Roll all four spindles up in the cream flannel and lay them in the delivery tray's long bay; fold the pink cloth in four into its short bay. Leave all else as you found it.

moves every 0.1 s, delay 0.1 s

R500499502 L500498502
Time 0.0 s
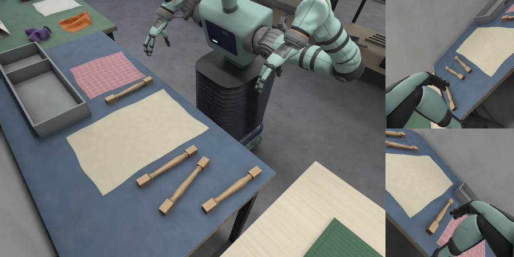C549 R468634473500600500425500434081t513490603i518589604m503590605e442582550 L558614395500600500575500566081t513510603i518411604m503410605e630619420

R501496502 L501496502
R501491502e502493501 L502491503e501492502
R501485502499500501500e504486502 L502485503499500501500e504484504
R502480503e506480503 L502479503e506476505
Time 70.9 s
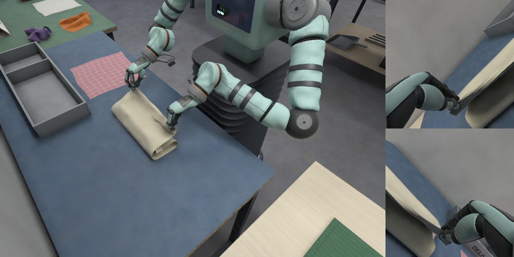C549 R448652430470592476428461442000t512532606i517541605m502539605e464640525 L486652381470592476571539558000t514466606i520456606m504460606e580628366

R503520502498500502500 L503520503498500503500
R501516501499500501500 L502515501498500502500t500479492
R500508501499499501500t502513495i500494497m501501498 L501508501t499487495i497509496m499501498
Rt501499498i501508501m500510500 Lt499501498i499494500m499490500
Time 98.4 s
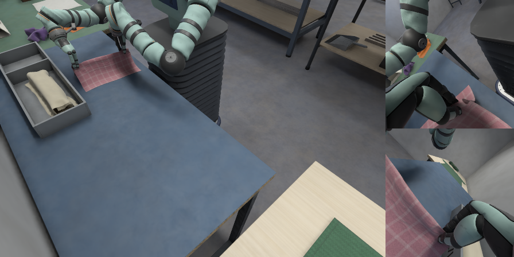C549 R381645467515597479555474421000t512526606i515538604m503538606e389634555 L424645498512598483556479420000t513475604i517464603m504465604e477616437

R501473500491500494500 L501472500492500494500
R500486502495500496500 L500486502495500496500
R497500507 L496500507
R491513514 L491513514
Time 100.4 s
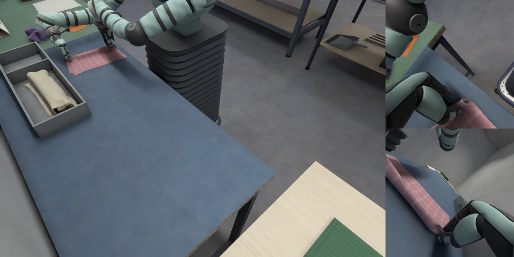C549 R355666505523592467553460425000t514528606i517539604m503538605e386642580 L397666535521594471554465423000t513475604i518464603m504464604e449618476

Rt499495499i500513501m500516500 Lt500503501i499482502m500484501
Ri500517500m500515500 Li499483501
Rt499495500i500510499m500507500 Li499490500m500491501
R501499501i500505500 Li500496500
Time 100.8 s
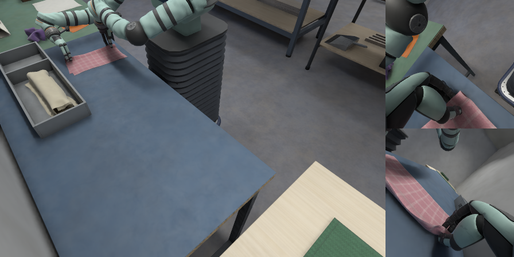C549 R355666505523592468553460425018t513524604i518553605m503555605e386642580 L397666535520594472554465423017t513476604i518446605m504448605e449619476

hold
R500496503 L501498502i500501500
R496493508 L499496504e496493503
R495487509502502501500t500495500i500505500m500505500 L497494506e493487504
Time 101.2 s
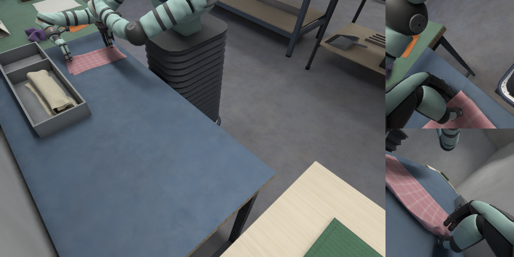C549 R354665506523592468553460425021t512523605i518556605m503556605e385641581 L397666536520594472554465423020t513477605i518444605m504445605e448617476

R497479505505505501500t500489500i500511500m500511500e496497505 L495491509500499501500e491483506
R502475501508509502500t500488500i500512500m500512500 L496487507501497502500t500505500i500495500m500495500e492480501
R506473497510512502500 L500482502502495503500t500510500i500489500m500489500e495478492
R509477496509514502500 L503479496502493505500t500512500i500487500m500488500e498481485
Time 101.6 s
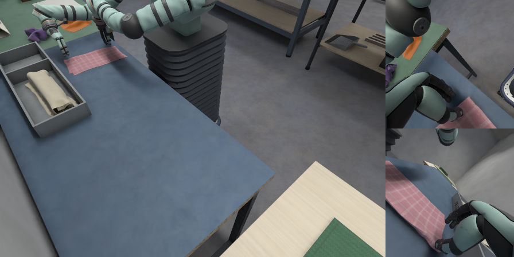C549 R353657508518595474545469416041t512513605i518566605m503566605e384640585 L394662539519594473557467425024t513479605i518443605m504442606e445608476

R512486498507516501500 L505477492502491505500i500491500m500491500
R514493499505517500500 L507478487503491505500
R514496500505517500500 L510481480504493505500
R514497501505516500500 L511485473504495505500
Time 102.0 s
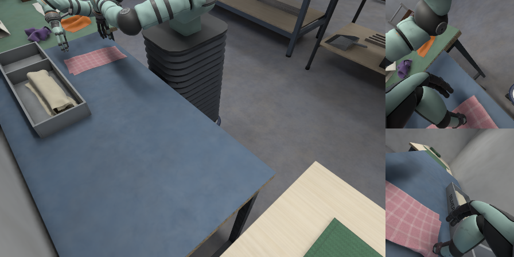C549 R357652507511598481523479405046t512510605i518568605m503569605e386642591 L396653534515597479568475432045t513489605i518432605m504432606e448604465

R514497501504516501500 L511489470504497504500
R514497501504517501500 L511491469504497503500e522510470
R515498501505517500500e507506504 L512491469504497503500e523511472
R514498501505517500500e506505501 L512491469504498503500e524506473
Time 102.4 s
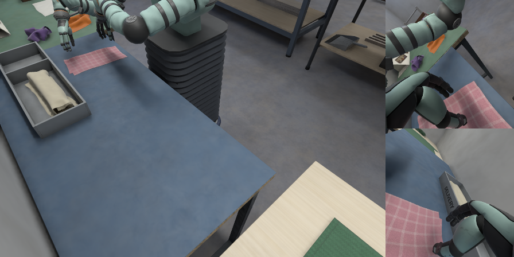C549 R363651508506599486497486401046t512510605i518568605m503569605e389645594 L401648521509599486574484434046t513490605i518432605m504431606e458607450

R514497501505517500500e504504500 L511491469503498503500e525503474
R514497501505517501500 L511491469503498503500
R514498501505517501500 L512492469504497503500
R514497501504517500500 L511491469504497503500
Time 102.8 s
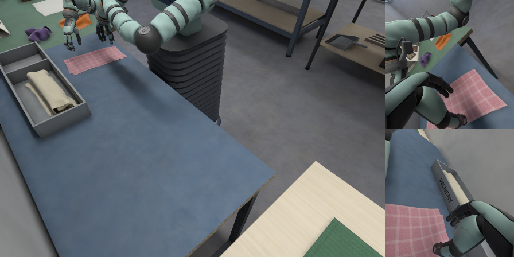C549 R368651509502600493471493404046t512510605i518568605m503569605e391646595 L405645508504600492576492436046t513490605i518432605m504431606e470608439

R514497500504517500500 L511491469503498503500
R514499501504517500500 L511491470503498503500
R514502502503517500500 L511492470504497503500
R514506502502517501500 L511492469504497503500
